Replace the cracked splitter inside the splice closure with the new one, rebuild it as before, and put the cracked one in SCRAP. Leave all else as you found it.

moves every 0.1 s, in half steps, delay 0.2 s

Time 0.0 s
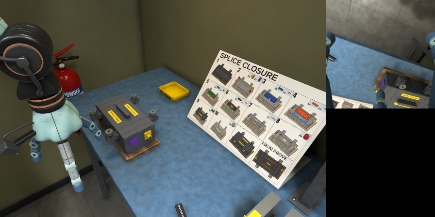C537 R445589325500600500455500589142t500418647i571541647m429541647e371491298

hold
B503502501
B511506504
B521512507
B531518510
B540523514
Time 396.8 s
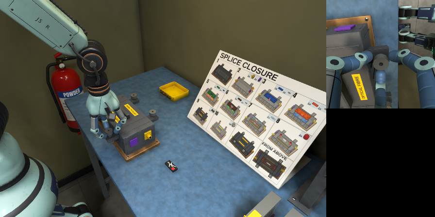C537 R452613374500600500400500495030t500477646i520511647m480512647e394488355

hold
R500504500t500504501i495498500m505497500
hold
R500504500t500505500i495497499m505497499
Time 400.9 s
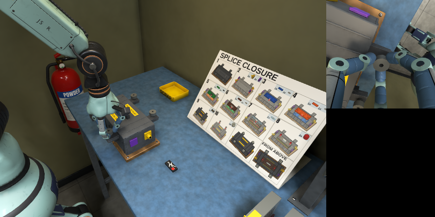C537 R452614374500600500412500453019t500483646i516509646m485509647e395488356

R500496500500394500500t500497499i504502499m498503499
R500500500501390498500m499502499
R500502500501390498500t500498500i501501500m498501500
R500500500500388500500
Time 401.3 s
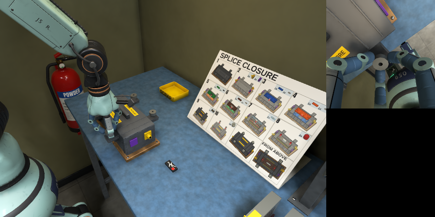C537 R452613374500600500450500413025t500480646i518511646m482510647e394488356

R500500500500388500500t500499501i500500501
R500500500500390500500
R500500500500392500500t500499500
R500500500502390501500
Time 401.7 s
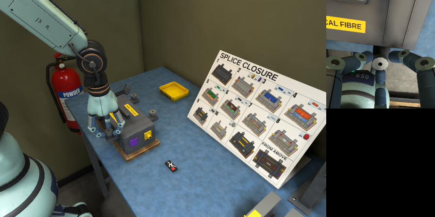C537 R452613374500600500532500405029t500478646i519512646m480511647e394488355

R500500500502388501500
R500500500500390500500
R500500500500390500500i501500500
R500500500500390500500
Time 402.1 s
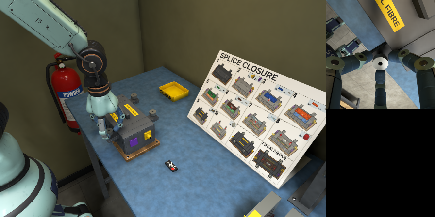C537 R452613374500600500592500460029t500477646i519512647m480511647e394488355

R500500500500390500500
R500500500500390500500
R500500500502392501500
R500500500502390501500
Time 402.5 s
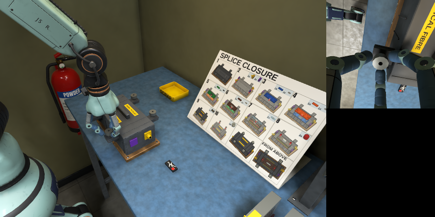C537 R452613374500600500591500542030t500477646i520512647m480511647e394488355

R500500500500390500500
R500500500501388498500
R500500500501388498500
R500500500500390500500
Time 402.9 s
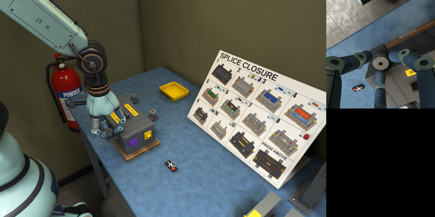C537 R452613374500600500530500595030t500477646i520512647m480511647e394488355

R500500500500390500500
R500500500500390500500
R500500500500388500500
R500500500500392500500
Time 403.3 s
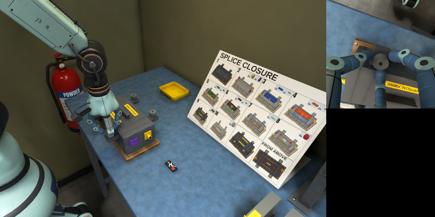C537 R452613374500600500450500586030t500477646i520512647m480511647e394488355

R500500500500390500500
R500500500501398498500
R500500500501436498500
R500500500500478500500
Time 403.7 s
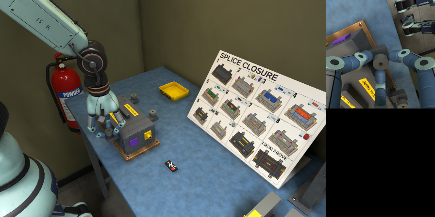C537 R452613374500600500402500520030t500477646i520512647m480511647e394488356

hold
hold
hold
R500502500t500504500i495497500m505498500
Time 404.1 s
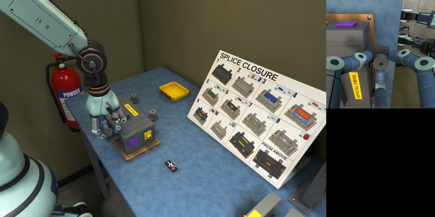C537 R452613374500600500400500491030t500477646i520512647m480511647e394488355

R500504500
Rt500504501i495497500m505497500
R500500500500508500500t500504500i499500499m501500499
R500500500500546500500t500505500
R500502500500588500500t500504498i493496497m507496497
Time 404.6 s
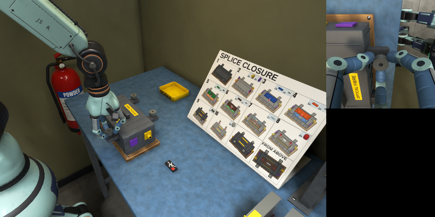C537 R452613374500600500400500491023t500481647i517510647m483510647e394488356

R500502500500606500500t500508496i486492494m513491494
R498500499500608500500t500513493i480489490m519487490
R500500500500612500500t500514493i480490489m519488489
R501500498499612502500
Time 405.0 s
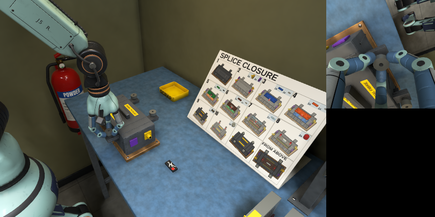C537 R452614374500600500410500544020t500483647i516509647m485510647e394488356

R501500498499608502500
R500500500500608500500
R500500500500610500500
R500500500500612500500
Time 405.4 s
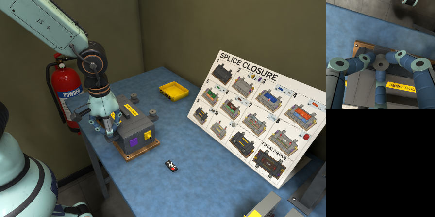C537 R452614374500600500473500596019t500483646i516509647m485509647e395488356

R500500500500610500500
R500500500500612500500
R500500500499610502500
R500500500499610502500
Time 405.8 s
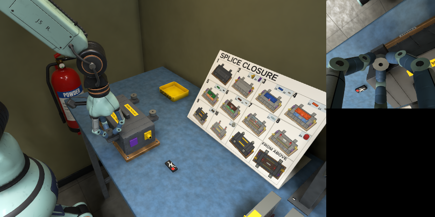C537 R452614374500600500554500584019t500483646i516509647m485509647e394488356

R500500500500610500500
R500500500500610500500i481491490m517488490
R500500500500612500500
R502500501500612500500
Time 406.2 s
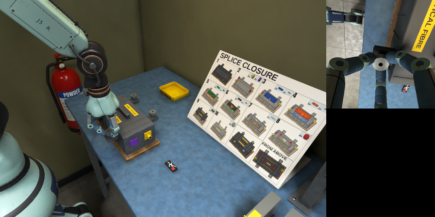C537 R452614374500600500599500517019t500483646i516509647m485509647e394488356

R502500501500610500500
R500500500499608502500
R500500500499610502500
R502500501498610499500
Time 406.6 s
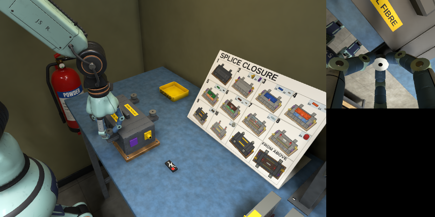C537 R452614374500600500577500437019t500482647i515509646m484508647e394488356

R502500501498610499500
R500500500500612500500
R500500500500610500500i483490490m519490489
R500500500500612500500
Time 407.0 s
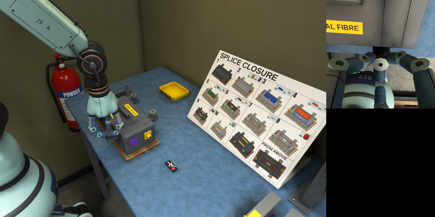C537 R452614374500600500505500400019t500483646i515509646m484508647e395488356

R502500501500610500500
R502500501500602500500
R501500498498564499500
R501500498
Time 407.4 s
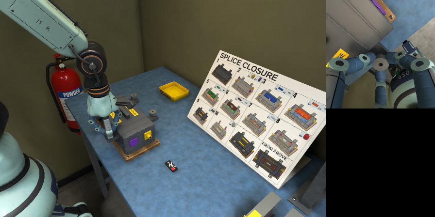C537 R452614374500600500429500430019t500483646i515509646m485509647e395488356

R500500500500504500500
hold
hold
R501498498t500511495i486492493m514491493
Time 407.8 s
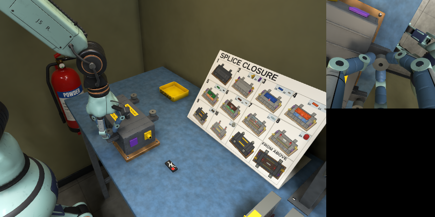C537 R452614374500600500412500453019t500483646i515509646m485509647e394488356

R501494498500490500500t500504498i495497498m505497498
R503494499500452500500t500499500i501501500m499501500
R502496501500412500500t500497500i503501500m498502500
R500498500500392500500t500496499i504501499m497502499
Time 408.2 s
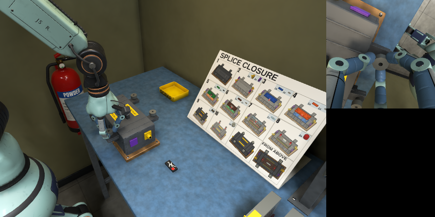C537 R452613374500600500413500450020t500482647i515509647m484509647e394488356

R500500500500392500500t500497500
R500500500500390500500t500498500i502501500m498501500
R500500500502390501500m499501500
R500500500502390501500
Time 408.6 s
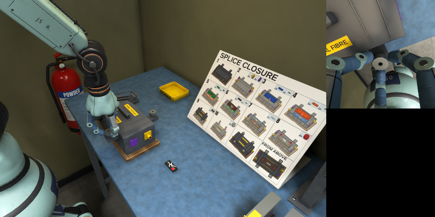C537 R452613374500600500469500405028t500478646i519511646m481511647e394488356

R500500500501390498500
R500500500501388498500
R500500500500390500500
R500500500500390500500
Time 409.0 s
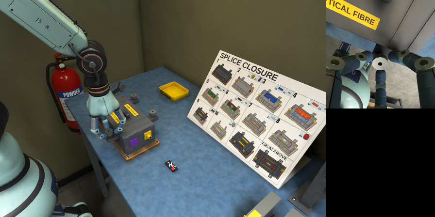C537 R452613374500600500559500419030t500477646i520511647m480512647e394488355

R500500500500390500500
R500500500500390500500
R500500500500390500500
R500500500500390500500
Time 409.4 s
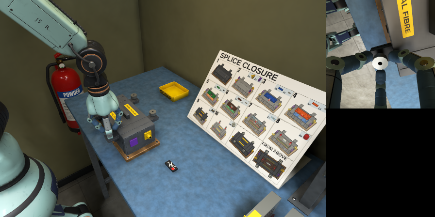C537 R452613374500600500600500490030t500477646i520511647m480512647e394488355

R500500500500390500500
R500500500500390500500
R500500500500392500500
R500500500500390500500
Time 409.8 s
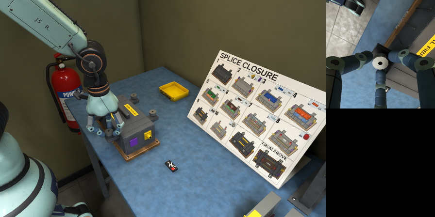C537 R452613374500600500574500568030t500477646i520511647m480512647e394488355

R500500500500390500500
R500500500500390500500
R500500500500390500500
R500500500500392500500
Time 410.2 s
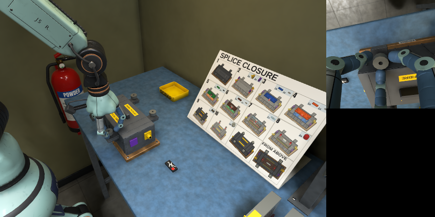C537 R452613374500600500498500600030t500477646i520511647m480512647e394488355

R500500500500388500500
R500500500500390500500
R500500500500388500500
R500500500500392500500
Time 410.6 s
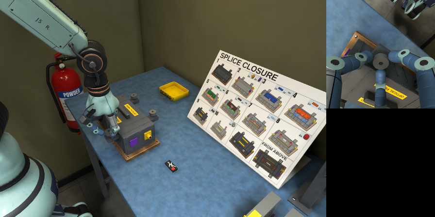C537 R452613374500600500424500565030t500477646i520511647m480512647e394488355

R500500500501400498500
R500500500501436498500
R500500500500478500500
hold
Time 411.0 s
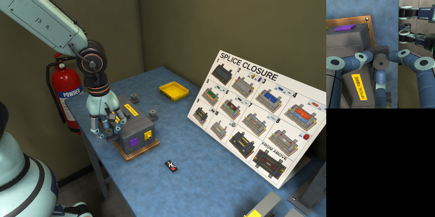C537 R452613374500600500400500495030t500477646i520511647m480512647e394488355

hold
R500502500t500505500i496497500m504497500
R498504499
Rt500505500i495497500m505497500
R500500500500508500500t500499500i499500500m505498500
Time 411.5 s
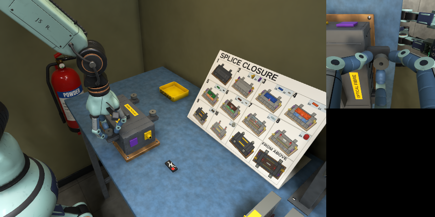C537 R452613374500600500400500491028t500479646i519511647m481511647e394488356

R500500500500546500500t500503499i495498498m504498498
R500502500500588500500t500509496i489494494m510494494
R500502500500608500500t500511495i486493492m512492492
R500500500500610500500t500511495i485493492m513491492
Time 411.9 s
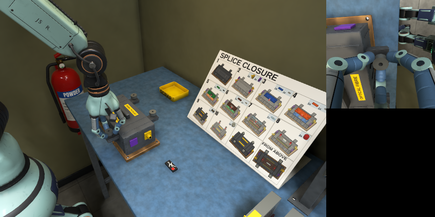C537 R452613374500600500400500505022t500481647i517509647m484510647e394488356

R502500501500610500500t500512494i484492491m515490491
R502500501499610502500t500513494i482491490m516489490
R502500501499610502500
R500500500500612500500i482492490
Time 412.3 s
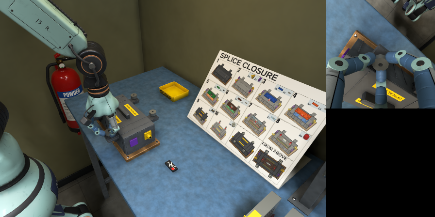C537 R452614374500600500437500577019t500483646i516508646m485510646e394488356

R500498500500610500500m515489491
R500498500500610500500
R503500499500610500500
R501500498500612500500
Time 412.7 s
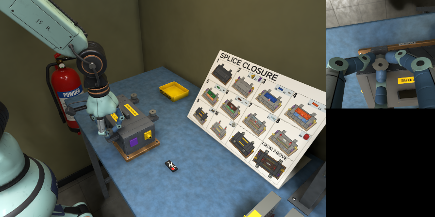C537 R452614374500600500515500599019t500483646i516508646m485510646e395488356

R500498500500612500500
R500500500500610500500
R501500498499610502500
R501500498499610502500
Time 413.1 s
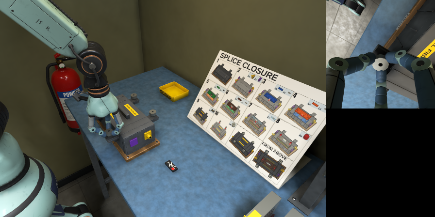C537 R452614374500600500584500555019t500483646i516508646m485510646e394488356

R500500500498612499500
R500500500498608499500
R501500498500610500500
R501500498500610500500
